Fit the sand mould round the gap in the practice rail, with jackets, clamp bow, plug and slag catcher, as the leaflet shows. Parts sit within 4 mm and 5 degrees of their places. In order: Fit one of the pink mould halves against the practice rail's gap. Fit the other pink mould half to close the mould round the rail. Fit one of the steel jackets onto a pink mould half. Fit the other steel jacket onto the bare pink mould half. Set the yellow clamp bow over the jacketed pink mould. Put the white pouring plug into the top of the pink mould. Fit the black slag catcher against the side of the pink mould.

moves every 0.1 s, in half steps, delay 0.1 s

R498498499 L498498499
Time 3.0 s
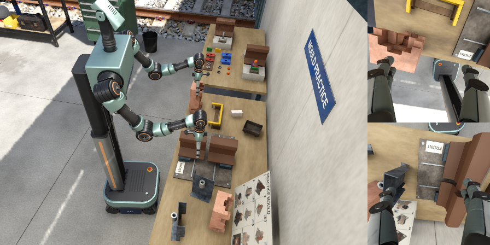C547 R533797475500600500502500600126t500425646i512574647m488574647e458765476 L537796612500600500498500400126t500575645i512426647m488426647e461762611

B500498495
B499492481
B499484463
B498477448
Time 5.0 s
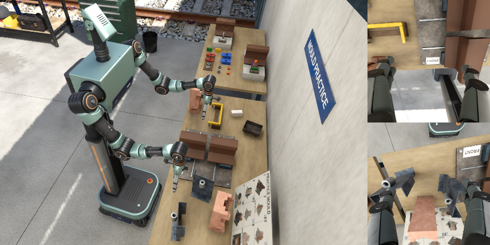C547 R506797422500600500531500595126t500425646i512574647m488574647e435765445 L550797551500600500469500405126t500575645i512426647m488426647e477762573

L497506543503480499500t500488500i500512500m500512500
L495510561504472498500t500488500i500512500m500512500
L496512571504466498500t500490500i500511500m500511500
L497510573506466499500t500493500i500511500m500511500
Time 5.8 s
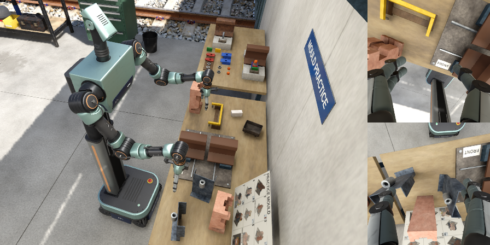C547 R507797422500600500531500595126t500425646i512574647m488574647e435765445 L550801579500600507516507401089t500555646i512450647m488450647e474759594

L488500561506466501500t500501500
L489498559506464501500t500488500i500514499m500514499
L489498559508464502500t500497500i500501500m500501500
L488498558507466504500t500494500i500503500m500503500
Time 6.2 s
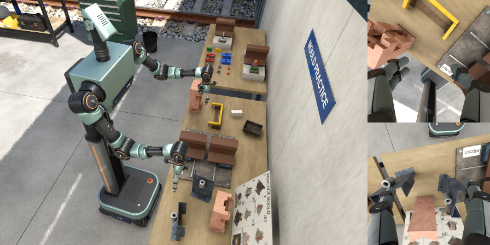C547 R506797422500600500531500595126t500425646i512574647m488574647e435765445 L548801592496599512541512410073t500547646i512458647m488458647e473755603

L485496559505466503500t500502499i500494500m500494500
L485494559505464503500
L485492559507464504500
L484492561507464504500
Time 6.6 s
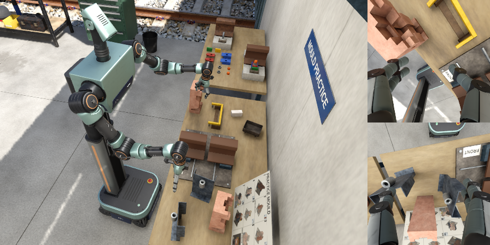C547 R507797422500600500531500595126t500425646i512574647m488574647e435765445 L545801604491599514560516422079t500549645i512453647m488453647e472752609

L484492561506466506500
L483494558506466506500
L481494557506466506500
L480496558505464508500
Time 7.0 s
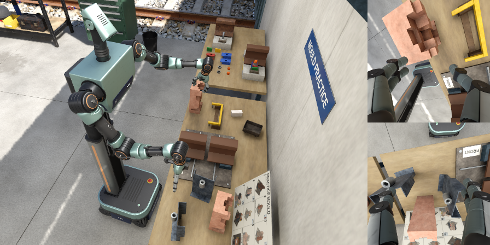C547 R507797422500600500531500595126t500425646i512574647m488574647e435765445 L542800617483597514578522441080t500549645i512452647m488452647e473747615

L480496558505464508500
L480496556503466507500
L479496553503468507500
L482496545503474507500
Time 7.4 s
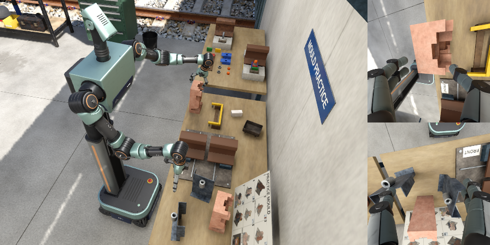C547 R507797422500600500531500595126t500425646i512574647m488574647e435765445 L538800631473596510590529467080t500549645i512452647m488452647e474740620

L485498528501482506500
L492498514502490501500
hold
L497496498500500500500
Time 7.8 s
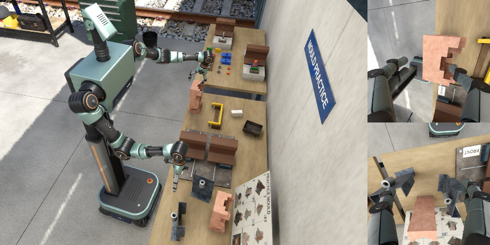C547 R507797422500600500531500595126t500425646i512574647m488574647e435765445 L536800635470595508592531476080t500549645i512452647m488452647e475739620

hold
hold
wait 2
L495496497
hold
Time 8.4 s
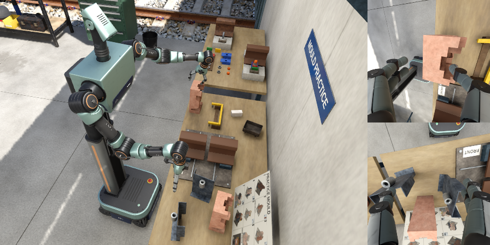C547 R507797422500600500531500595126t500425646i512574647m488574647e435765445 L536800635470595508592531476080t500549645i512452647m488452647e475739620

L494494499
hold
hold
hold
L498516496
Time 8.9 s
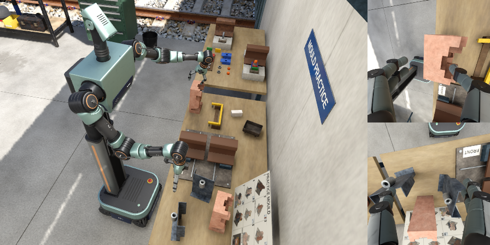C547 R506797422500600500531500595126t500425646i512574647m488574647e435765445 L536799635470595508592531476080t500549645i512452647m488452647e474739621

L497538493
L496552495501500498500
L497558498
L496560500
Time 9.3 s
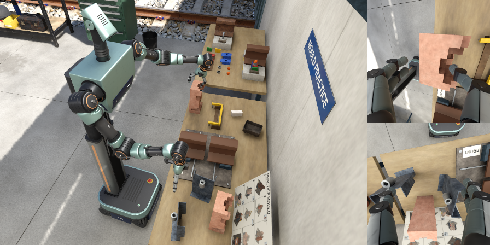C547 R507797422500600500531500595126t500425646i512574647m488574647e435765445 L536809634470595508592531476080t500549645i512452647m488452647e475743617

L497556498
L497542498
L498528499
L497512498
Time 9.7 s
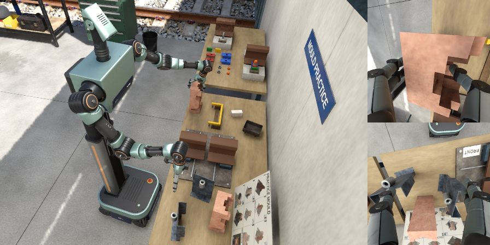C547 R507797422500600500531500595126t500425646i512574647m488574647e435765445 L536819634470595508592531476080t500549645i512452647m488452647e477745612

hold
hold
hold
L498498499
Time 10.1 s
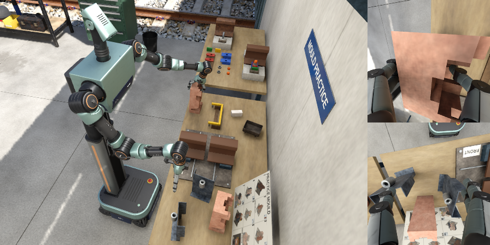C547 R506797422500600500531500595126t500425646i512574647m488574647e435765445 L536821634470595508592531476080t500549645i512452647m488452647e477745612

Lt500494500i500504500m500504500
Lt500493500i500505500m500505500
Lt500494500i500505500m500505500
Lt500496500i500505500m500505500
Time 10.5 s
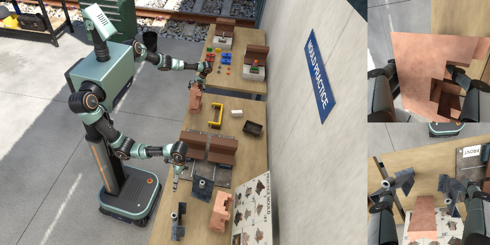C547 R507797422500600500531500595126t500425646i512574647m488574647e435765445 L536821634470595509592531476071t500543645i512456647m488456647e478745611

Lt500496500i500505500m500505500
Lt500496500i500505500m500505500
Lt500495500i500505500m500505500
Lt500495500i500505500m500505500
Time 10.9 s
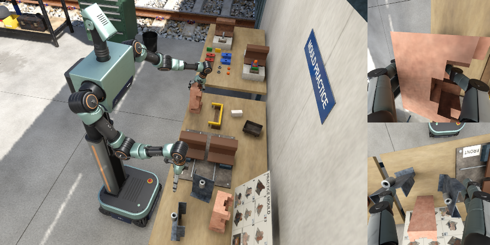C547 R506797422500600500531500595126t500425646i512574647m488574647e435765445 L536821634470595508592531476061t500539645i512461647m488461647e478745611

Lt500495500i500505500m500505500
Lt500495500i500505500m500505500
Lt500495500i500505500m500505500
Lt500495500i500501500m500501500
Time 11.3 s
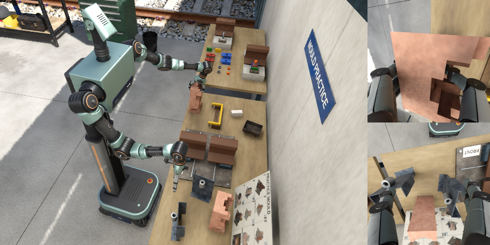C547 R506797422500600500531500595126t500425646i512574647m488574647e435765445 L536821634470595508592531476050t500533645i512466647m488466647e478745611

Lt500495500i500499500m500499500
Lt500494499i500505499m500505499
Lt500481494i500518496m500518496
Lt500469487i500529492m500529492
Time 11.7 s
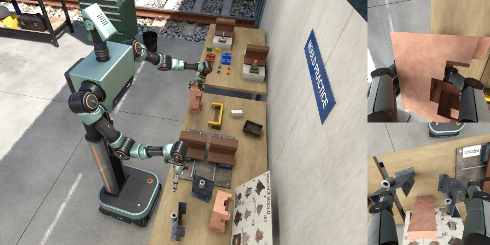C547 R507797422500600500531500595126t500425646i512574647m488574647e435765445 L536821634470595508592531476045t500529645i512467646m488467646e478745611

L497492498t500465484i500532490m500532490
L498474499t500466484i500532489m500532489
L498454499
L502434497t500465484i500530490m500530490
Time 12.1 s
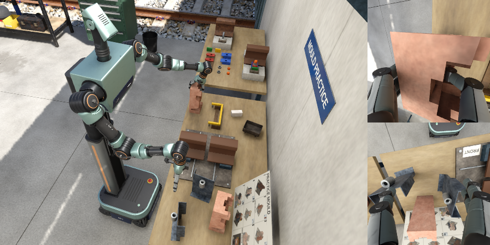C547 R507797423500600500531500595126t500425646i512574647m488574647e435765445 L535821634468595508591533476042t500528644i512469646m488469646e478746611

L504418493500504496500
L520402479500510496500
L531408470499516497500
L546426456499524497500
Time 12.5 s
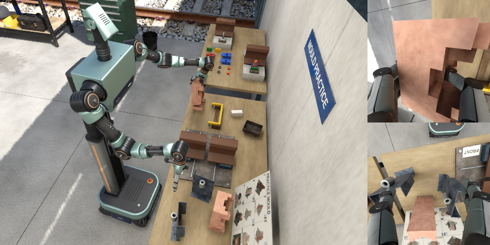C547 R507796423500600500531500595126t500425646i512574647m488574647e434765444 L539808633469595510590532471041t500528644i512470646m488470646e476743615

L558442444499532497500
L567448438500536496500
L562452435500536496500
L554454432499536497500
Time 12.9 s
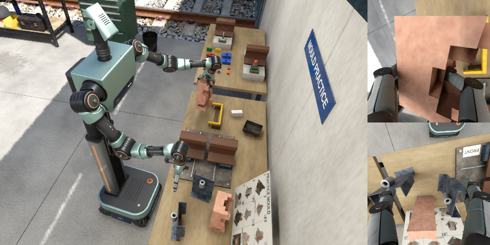C547 R507797422500600500531500595126t500425646i512574647m488574647e435765444 L553799620473595517579532448041t500527644i512470647m488469647e488743602

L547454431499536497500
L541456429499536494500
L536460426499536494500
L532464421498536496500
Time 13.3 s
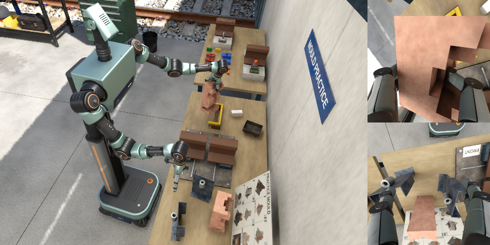C547 R507797422500600500531500595126t500425646i512574647m488574647e434765445 L564795606479595524562532428041t500527644i512470647m488469647e495742590

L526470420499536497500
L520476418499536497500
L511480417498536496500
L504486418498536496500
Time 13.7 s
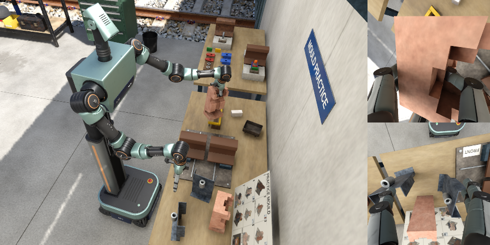C547 R507797422500600500531500595126t500425646i512574647m488574647e434765445 L569794590486595529540532414041t500527644i512470647m488469647e497744578

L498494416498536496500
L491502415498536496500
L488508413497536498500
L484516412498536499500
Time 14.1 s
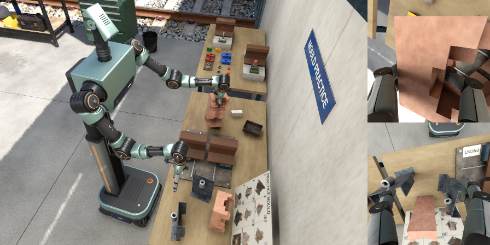C547 R507797422500600500531500595126t500425646i512574647m488574647e434765445 L569798575493595531518531407041t500527644i512470647m488469647e494748571

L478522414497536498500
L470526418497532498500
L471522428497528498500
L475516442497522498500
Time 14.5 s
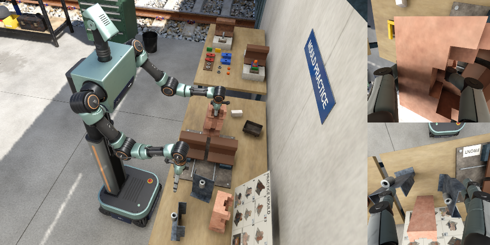C547 R507797422500600500531500595126t500425646i512574647m488574647e434765445 L565809556502595531492531405041t500527644i512470647m488469647e486755558

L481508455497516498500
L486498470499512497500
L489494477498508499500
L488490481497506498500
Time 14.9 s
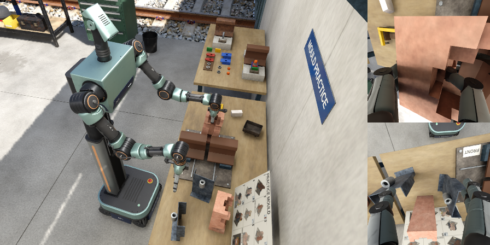C547 R507797422500600500531500595126t500425646i512574647m488574647e434765445 L563813549505595531483532407041t500527644i512470647m488469647e482757555

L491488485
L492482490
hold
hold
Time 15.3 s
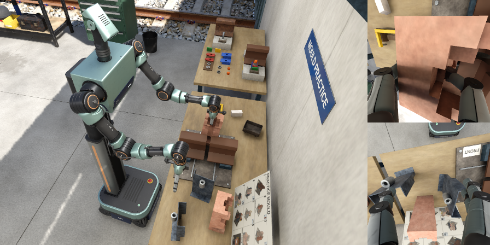C547 R507797422500600500531500595126t500425646i512574647m488574647e434765445 L562815547506595531481531407041t500527644i512470647m488469647e481758553

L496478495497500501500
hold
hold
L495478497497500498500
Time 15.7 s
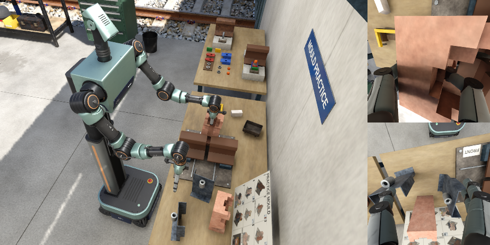C547 R507797422500600500531500595126t500425646i512574647m488574647e434765445 L562815547505595530481531407041t500527644i512470647m488469647e481758553

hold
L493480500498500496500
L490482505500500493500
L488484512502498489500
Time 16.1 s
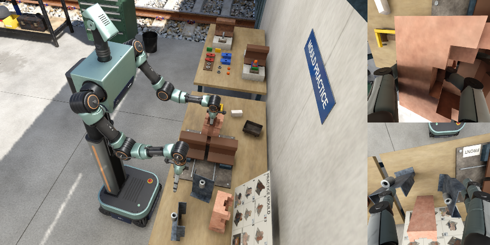C547 R507797422500600500531500595126t500425646i512574647m488574647e434765445 L562815548507595530481531407041t500527644i512470647m488469647e481758554

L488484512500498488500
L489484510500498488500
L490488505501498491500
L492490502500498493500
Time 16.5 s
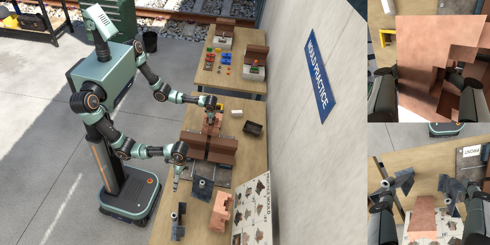C547 R507797422500600500531500595126t500425646i512574647m488574647e434765445 L561817551513594533485534407041t500527644i512470647m488469647e476762556

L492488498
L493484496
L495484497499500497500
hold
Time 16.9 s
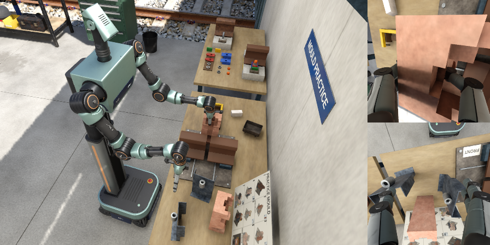C547 R507797422500600500531500595126t500425646i512574647m488574647e435765445 L560818552515593533486535407041t500527644i512470647m488469647e474763556

hold
L495482497
L496496500501500498500t500482494i500515496m500516496
Lt500501500i500501500m500501500
Lt500502500i500499500m500499500
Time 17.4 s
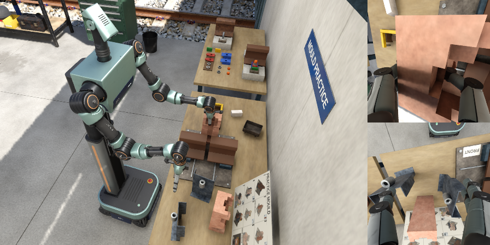C547 R507797422500600500531500595126t500425646i512574647m488574647e435765445 L560818552516593534486536408041t500528644i512470647m488469647e474763556

Lt500502500i500497500m500497500
Lt500501500i500496500m500496500
Lt500505500i500492500m500492500
Lt500516500i500485500m500485500
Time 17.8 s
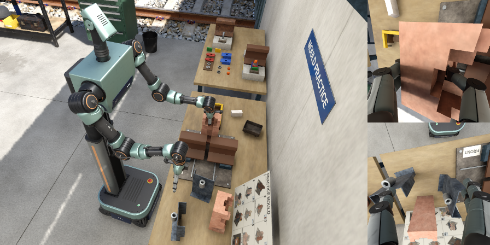C547 R506797422500600500531500595126t500425646i512574647m488574647e435765445 L561817551517592534487537408050t500534645i512467647m488466647e475763555

Lt500519500
Lt500513500
Lt500504500
L496502500499500502500t500499500
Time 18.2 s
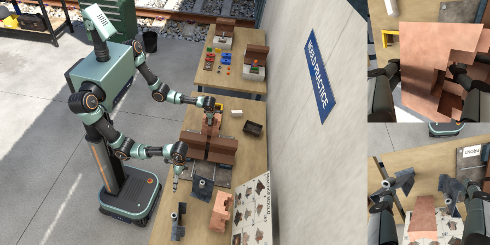C547 R506797422500600500531500595126t500425646i512574647m488574647e435765445 L560818552516593534487536408082t500551645i512453647m488452647e475763556

hold
L497484501
L497460501
L497438501
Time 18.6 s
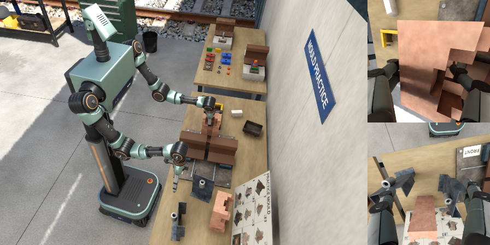C547 R507797422500600500531500595126t500425646i512574647m488574647e435765445 L560817551516593533486536408081t500550645i512452647m488452647e475763556

L497418501
L497418501
R497498501 L497436501
L497460501
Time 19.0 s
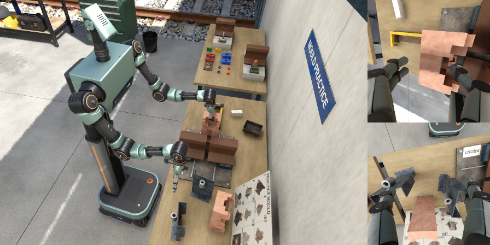C547 R506797422500600500531500595126t500425646i512574647m488574647e435765445 L560800551516593533486535407081t500550645i512452647m488452647e476762555

hold
hold
L497498501
hold
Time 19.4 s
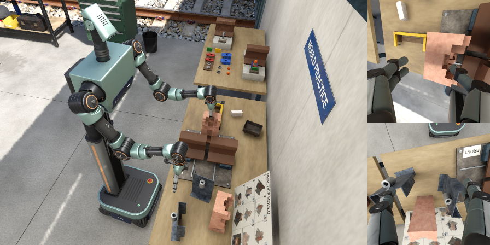C547 R506797422500600500531500595126t500425646i512574647m488574647e435765445 L560797552515593534486536408081t500550645i512452647m488452647e477761555

L501502498498500503500
L505512496496502510500
L507520497496504514500
L507528497496504514500
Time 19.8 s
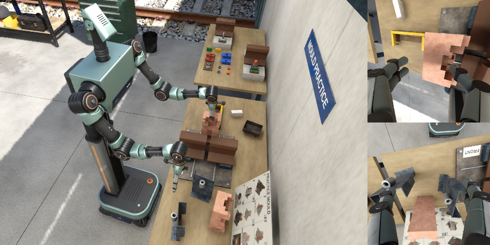C547 R506797422500600500531500595126t500425646i512574647m488574647e435765445 L561800551510594532483533407081t500550645i512452647m488452647e480759556

L504536498498502508500
L500546500
L497550501
L496554500
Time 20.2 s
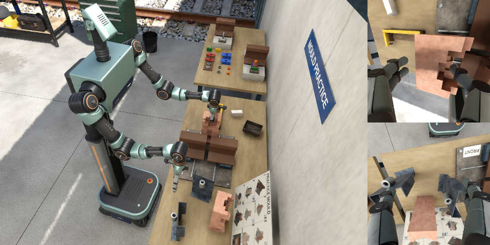C547 R506797422500600500531500595126t500425646i512574647m488574647e435765445 L562808551506595531481531407081t500550645i512452647m488452647e482758556

L496544500
L497532501
L497518501
hold
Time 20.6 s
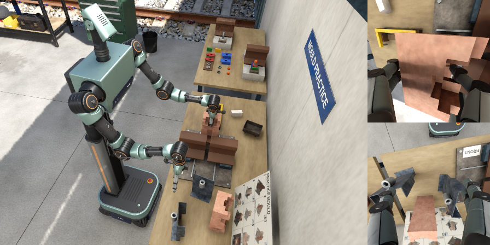C547 R506797422500600500531500595126t500425646i512574647m488574647e435765445 L562818550507595531481531407081t500550645i512452647m488452647e481758555

L497498501
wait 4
L499498502
hold
hold
hold
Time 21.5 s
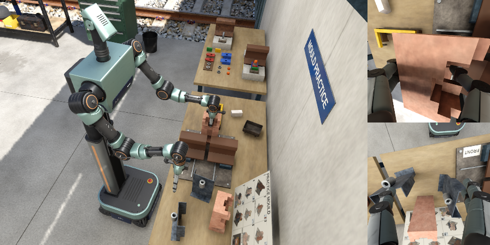C547 R506797422500600500531500595126t500425646i512574647m488574647e435765445 L562818551507595530481531407081t500550645i512452647m488452647e481758556

Lt500494501i500504500m500504500
hold
Lt500495500m500504500
Li500504500m500505500
Li500504500m500505500
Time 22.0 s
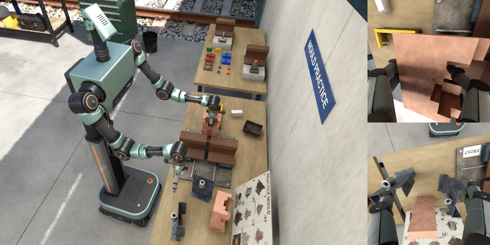C547 R506797422500600500531500595126t500425646i512574647m488574647e435765445 L562818551507595530481531407072t500544646i512456647m488455647e481758556

Lt500496500i500504500m500505500
Lt500495500i500505500m500505500
Li500505500m500505500
Lt500495500i500505500m500505500
